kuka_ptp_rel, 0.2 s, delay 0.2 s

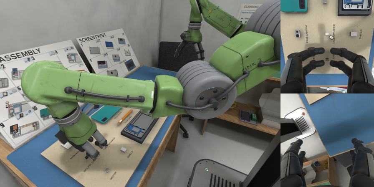R joints 1 -38 89 68 107 164 127, 418 -198 982, 0 2 -100, 93 -37 0, 126, tips 18 -74 147, 18 74 147, -18 74 147, -18 -74 147. L joints 32 39 -2 63 140 136 98, 540 434 861, -1 -21 -98, -100 2 0, 12, tips 18 14 131, 18 -14 131, -18 -14 131, -18 15 130. Torso joints 747. Base. Camera 265 616 1239, 42 -74 -53, -87 -49 0

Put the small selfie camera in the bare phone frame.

L: PTP_REL {A1 -0.02, A2 0.42, A3 -0.14, A4 -0.61, A5 -0.02, A6 0.01, A7 -0.01}
L: GRIP(11.5)
